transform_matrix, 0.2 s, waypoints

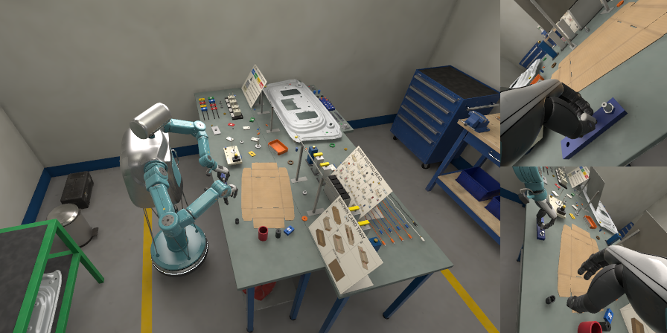R 411 -335 249, -1 0 -100, 70 71 -1, 45, tips 15 17 125, 24 76 125, 6 77 125. L 428 18 48, 0 0 -100, -100 0 0, 8, tips 15 -34 124, 24 -57 125, 6 -57 125. Base. Camera 263 -1344 1466, 18 70 -69, 97 -25 0
right matrix: -0.715 0.699 -0.007 0.411 0.699 0.715 -0.004 -0.335 0.003 -0.008 -1.000 0.249; gripper: 0.045; thumb: 0.015 0.017 0.125; index: 0.024 0.076 0.125; middle: 0.006 0.077 0.125
left matrix: 0.002 -1.000 0.001 0.428 -1.000 -0.002 -0.003 0.018 0.003 -0.001 -1.000 0.048; gripper: 0.008; thumb: 0.015 -0.034 0.124; index: 0.024 -0.057 0.125; middle: 0.006 -0.057 0.125
base: 0.000 0.000 0.000

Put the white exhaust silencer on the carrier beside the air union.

right matrix: -0.712 0.702 0.001 0.411 0.702 0.712 -0.009 -0.335 -0.007 -0.006 -1.000 0.248; gripper: 0.044; thumb: 0.016 0.017 0.125
left matrix: -0.008 -1.000 0.002 0.431 -1.000 0.008 -0.004 0.028 0.004 -0.002 -1.000 0.068; gripper: 0.000; thumb: 0.015 -0.039 0.123; index: 0.024 -0.053 0.124; middle: 0.006 -0.056 0.125
base: 0.000 -0.001 0.000
